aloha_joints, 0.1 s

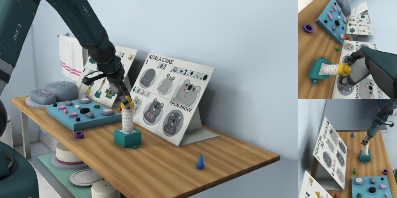R joints -24 25 109 2 -39, 606 234 950, 35 -26 -90, 59 81 0, 50, tips 15 14 124, 21 80 126, 4 80 125. Torso joints 587. Base. Camera -116 -687 1285, 64 72 -27, 75 -66 1
[-0.420, 0.433, 1.904, 0.038, -0.679, 0.52, 0.015, 0.014, 0.124, 0.021, 0.080, 0.126, 0.004, 0.080, 0.125, 0.587, 0.000, 0.000, 0.000]

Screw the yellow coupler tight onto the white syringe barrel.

[-0.420, 0.436, 1.897, 0.051, -0.644, 0.53, 0.015, 0.014, 0.124, 0.021, 0.079, 0.126, 0.004, 0.080, 0.125, 0.587, 0.000, 0.000, 0.000]
